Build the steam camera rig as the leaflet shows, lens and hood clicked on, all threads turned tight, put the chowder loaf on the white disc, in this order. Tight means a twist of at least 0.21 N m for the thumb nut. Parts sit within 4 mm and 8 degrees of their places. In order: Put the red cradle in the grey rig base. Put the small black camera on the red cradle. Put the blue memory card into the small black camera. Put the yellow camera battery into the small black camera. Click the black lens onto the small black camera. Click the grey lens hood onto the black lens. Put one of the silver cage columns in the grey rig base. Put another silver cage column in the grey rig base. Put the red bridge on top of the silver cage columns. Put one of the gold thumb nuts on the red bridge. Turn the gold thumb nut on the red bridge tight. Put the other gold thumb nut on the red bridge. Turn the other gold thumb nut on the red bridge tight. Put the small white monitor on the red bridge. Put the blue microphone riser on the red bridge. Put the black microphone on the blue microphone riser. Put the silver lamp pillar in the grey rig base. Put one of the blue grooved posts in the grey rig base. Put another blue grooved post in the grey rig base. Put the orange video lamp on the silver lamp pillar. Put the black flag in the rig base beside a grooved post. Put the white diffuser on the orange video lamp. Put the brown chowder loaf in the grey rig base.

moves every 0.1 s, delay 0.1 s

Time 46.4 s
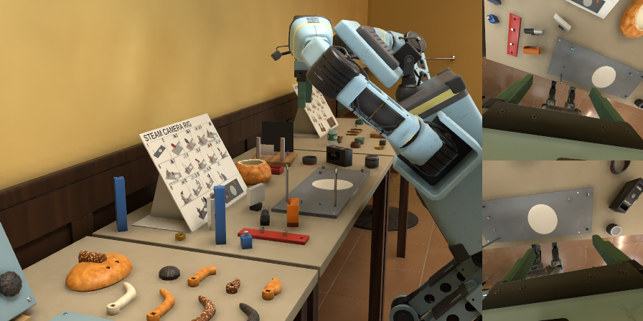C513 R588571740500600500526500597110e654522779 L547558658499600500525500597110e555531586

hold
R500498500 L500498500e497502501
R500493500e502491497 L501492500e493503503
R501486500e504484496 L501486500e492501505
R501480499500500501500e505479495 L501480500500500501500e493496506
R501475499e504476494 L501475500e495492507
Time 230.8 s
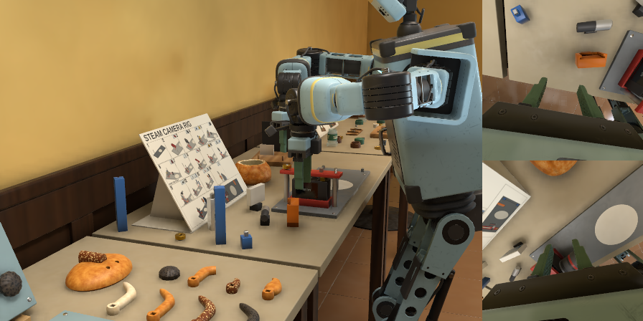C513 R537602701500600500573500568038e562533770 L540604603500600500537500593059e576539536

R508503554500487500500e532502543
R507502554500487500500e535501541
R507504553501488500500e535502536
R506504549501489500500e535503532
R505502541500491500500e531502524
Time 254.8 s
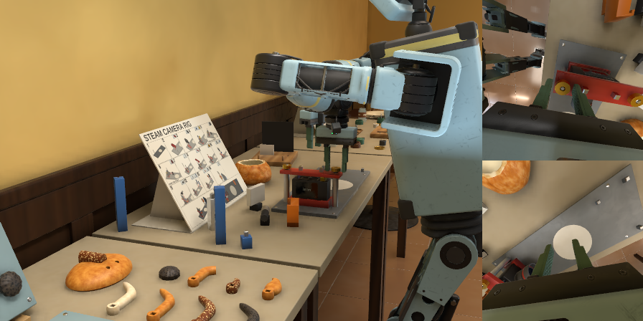C513 R562605727500600500568500573038e624536771 L569607656499600500403499525039e520532600

L500500500500447500500
L500500500500445500500
L500501500500445500500e500501499
L500501500500444500500
L500500500500444500500
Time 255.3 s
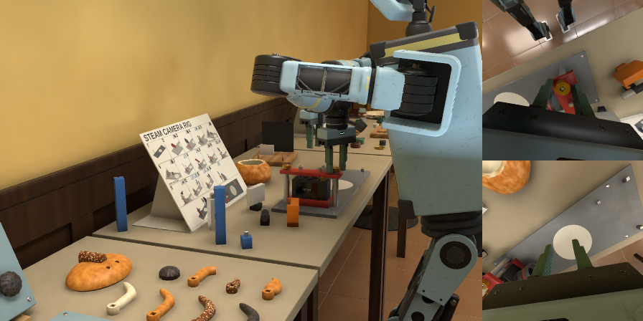C513 R562605727500600500568500573038e624536771 L569607656499600500428499430039e520533600

L500500500499444499500e499502500
L500500500499444499500
L500500500500444500500
L500500500500445501500
L500500500500445500500e501500500
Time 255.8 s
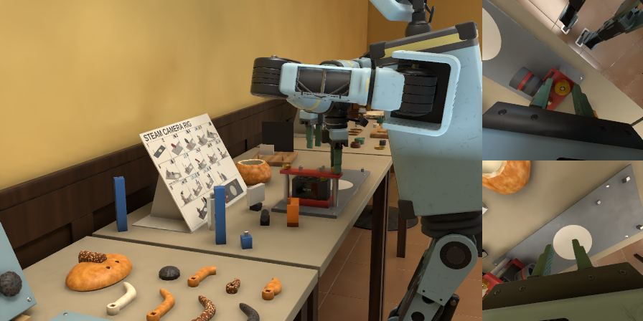C513 R562605727500600500568500573038e624536771 L569608656499600500526500403039e520535599

L500500501500444500500
L500500500499444500500
L500500500499444499500
L500499500500444500500e499501499
L500500500500444500500
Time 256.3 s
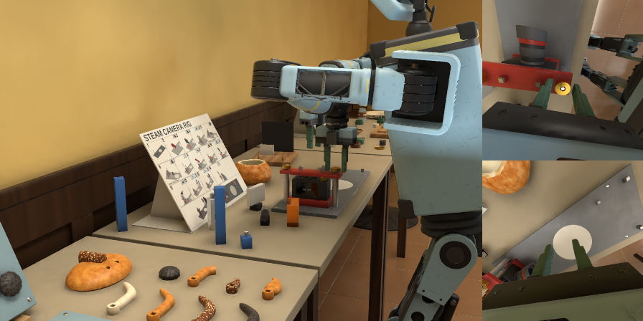C513 R562605727500600500568500573038e624536771 L568607656499600500597501476039e520536599

L501501500500445500500
L500500500500444500500e500502499
L500500500500444500500
L500500500500445500500
L500501500500444499500e499503499
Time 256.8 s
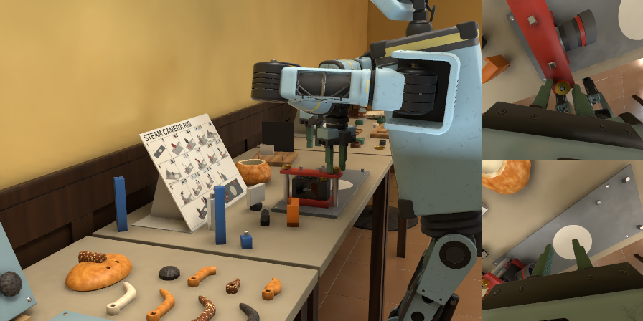C513 R562605727500600500568500573038e624536771 L569608656499600500569501572039e520538599

L500500500500444499500
L500500500500444500500
L500499500500451500500
L500500500500462500500
L500500500500476500461e500499500
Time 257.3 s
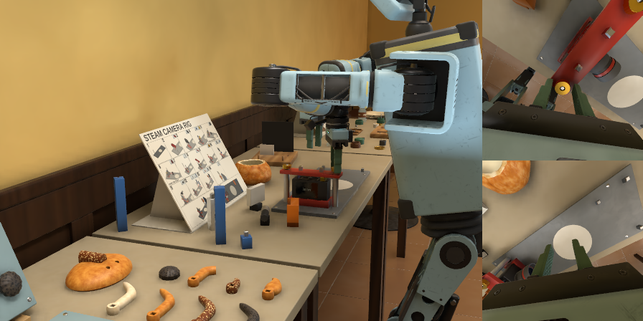C513 R562605727500600500568500573038e624536771 L569607656499600500483500599039e519540598

L500500500500489500500
hold
hold
L500500500500507500500
L500500500500518500500
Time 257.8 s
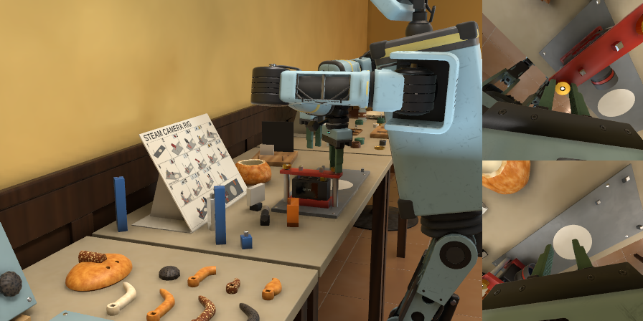C513 R562605727500600500568500573038e624536771 L569607656499600500475499597027e519539598

L500500500500532500500
L500500500500545500500
L500500500500553500500e500495502
L500500500500556500500
L500500500500556500500
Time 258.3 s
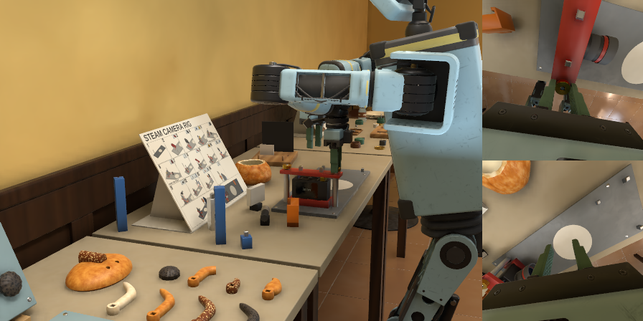C513 R562605727500600500568500573038e624536771 L569607656500600500548500588027e519538599

L500500500500556500500e501495501
L500500500501556500500
L500500500501555500500
L500500500500556500500
L500500500500556500500e501495501
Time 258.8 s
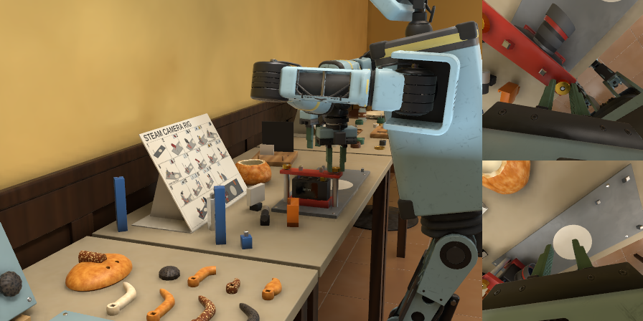C513 R562605727500600500568500573038e624536771 L569607656499600500600501490027e519536599

L500500500501556500500
L500500500501556500500
L500500500500556500500
L500500500500555500500e501495502
L500500500501555500500
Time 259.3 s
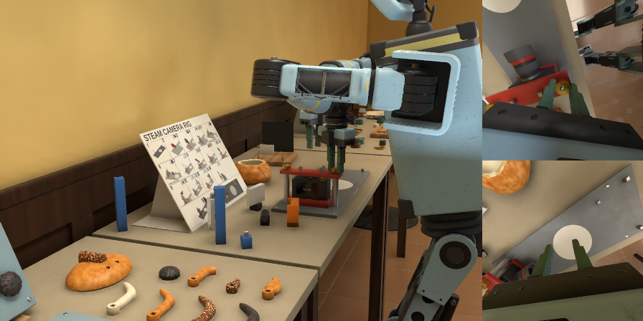C513 R562605727500600500568500573038e624536771 L568608656499600500550500413027e520535599

L500500500501556500500
L500500500501556500500
L500501500501556500500e501496501
L500501500501556500500
L500501500501556500500
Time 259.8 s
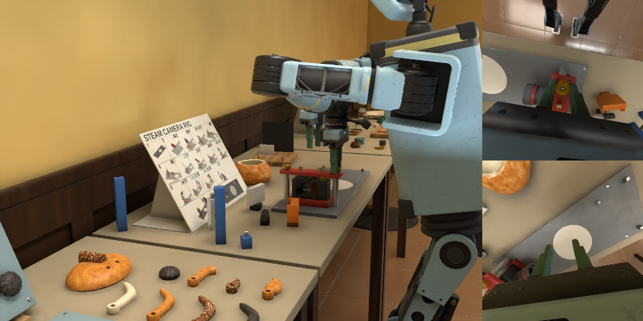C513 R562605727500600500568500573038e624536771 L568608656499600499449499414027e520533600

L500501500501556500500
L500501500501556500500
L500501500501556500500e500497500
L500501500501555500500
L500501500500549500500
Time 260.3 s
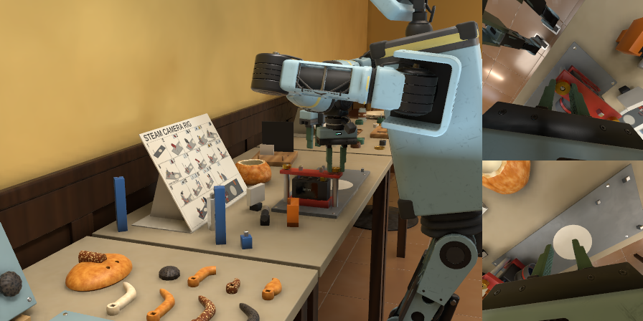C513 R562605727500600500568500573038e624536771 L569608656499600500400499502026e520532600

L500500500500539500500
L500500500500524500500
L500500500500510500500
hold
hold
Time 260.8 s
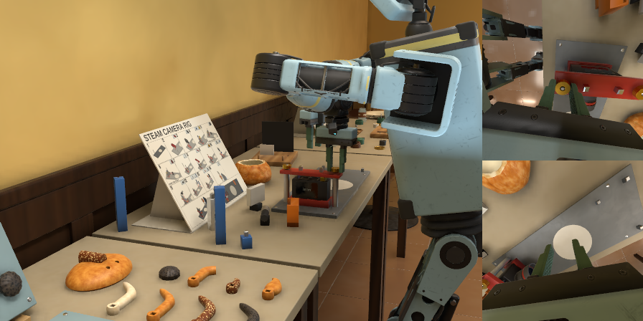C513 R562605727500600500568500573038e624536771 L569608656499600500413499550026e520532600

L500500500500500500512
hold
hold
hold
L500500500500498500500
L500500500500488500500
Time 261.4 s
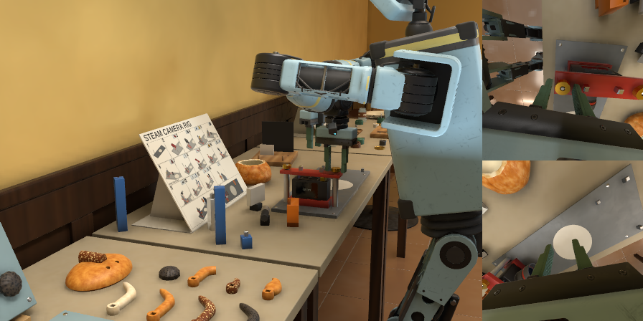C513 R562605727500600500568500573038e624536771 L569608656499600500413499550038e520532600

L500500500500476499500e500499499
L500500500500461500500
L500500500500450500500
L500501500500446500500
L499500500500444500500e500500500
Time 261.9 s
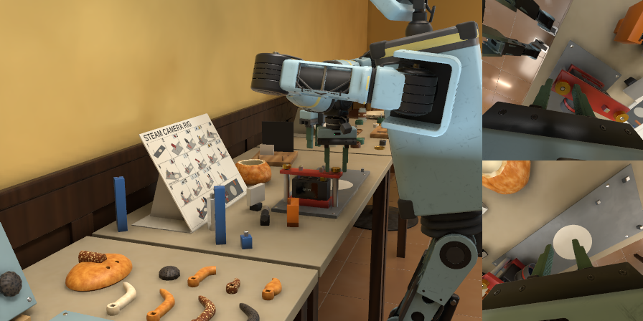C513 R562605727500600500568500573038e624536771 L569608656499600500401499486038e520533600

L500500500500444500500
L500500500499444500500
L500500500499444500500
L500500500500444500500e500501499
L500500500500444500500
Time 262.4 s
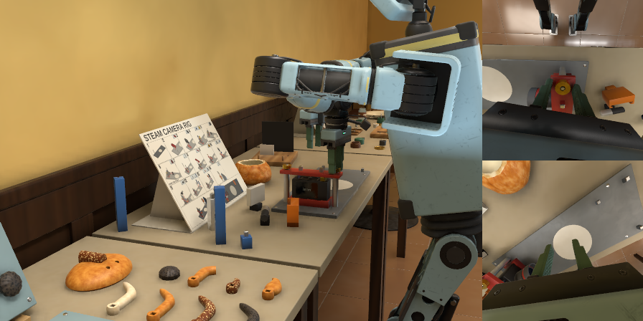C513 R562605727500600500568500573038e624536771 L568608656499600500464499407038e520534600

L500500500500444500500
L500501500500444500500e499502500
L500500500500445500500
L500500500500445499500
L500500500500444499500e500502499
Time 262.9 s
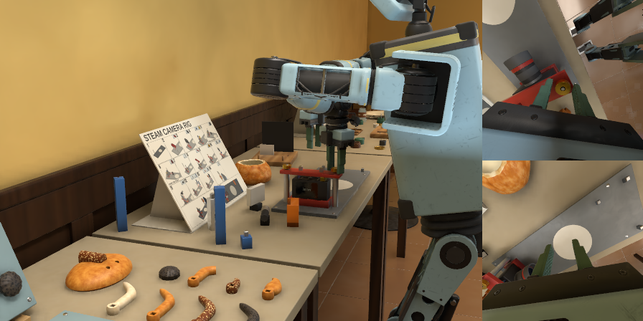C513 R562605727500600500568500573038e624536771 L568608656499600500563501422038e519535599

L500500500499444500500
L500500500499444500500
L501500500500444500500
L500500500500445500500e500502499
L500500500500444500500
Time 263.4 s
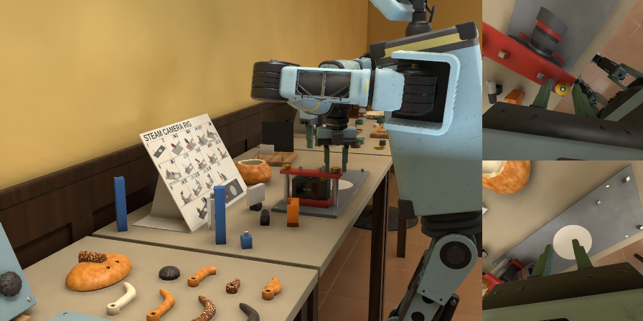C513 R562605727500600500568500573038e624536771 L569608656499600500600501507038e519537599

L500500500500444500500
L500500500500444499500e499503499
L500500500500445499500
L500500500500444500500
L500500500500446500500
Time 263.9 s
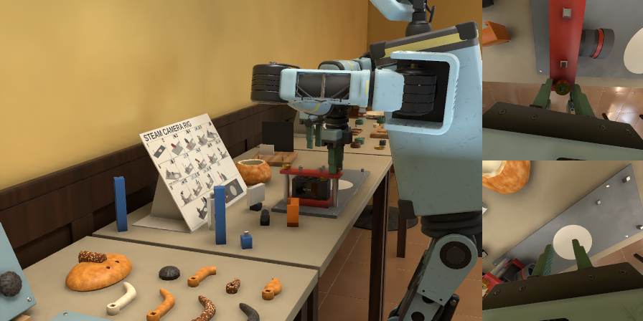C513 R562605727500600500568500573038e624536771 L568608656499600500534500594038e519539599

L500500500500456500500e500501500
L500500500499469500461
L500500500500483500500
hold
hold
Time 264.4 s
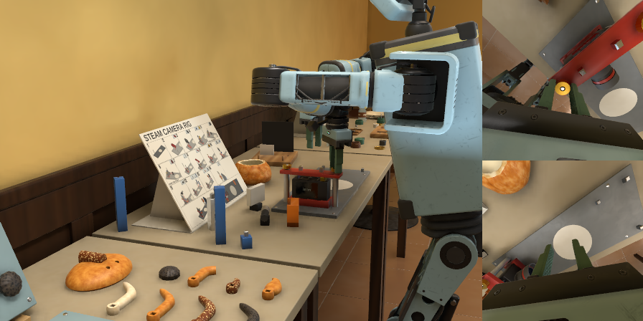C513 R562605727500600500568500573038e624536771 L569608656499600500474500596027e519540599

L500500500500502500500
L500500500500512500500
L500500500500525500500
L500500500500539500500
L500500500500550500500e501495501
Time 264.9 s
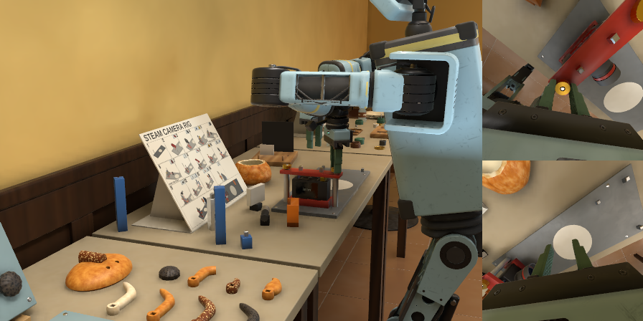C513 R562605727500600500568500573038e624536771 L569608656499600500500500600026e519539599

L500500500500555500500
L500500500501556500500
L500500500501556500500e500495501
L500500500501556500500
L500500500500556500500
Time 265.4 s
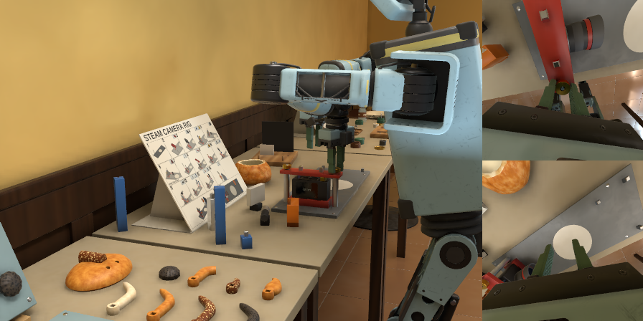C513 R562605727500600500568500573038e624536771 L569608656499600500580501560026e519537599

L500500500500555500500
L500500500500556500500e501495500
L500500500500556500500
L500500500501556500500
L500500500501556500500
